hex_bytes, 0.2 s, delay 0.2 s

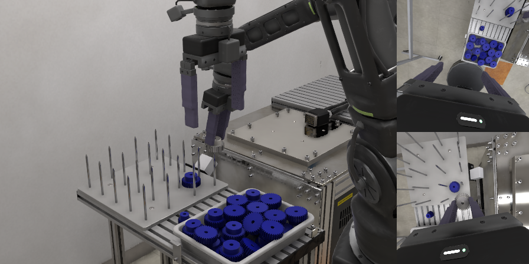R 30 560 1302, -17 98 14, 62 0 78, 35. L 23 346 925, 0 100 0, 72 0 70, 110. Camera 714, -1 39 92, 100 2 0

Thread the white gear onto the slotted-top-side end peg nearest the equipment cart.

7FD7FF85B800800800C2C800800800800800800000
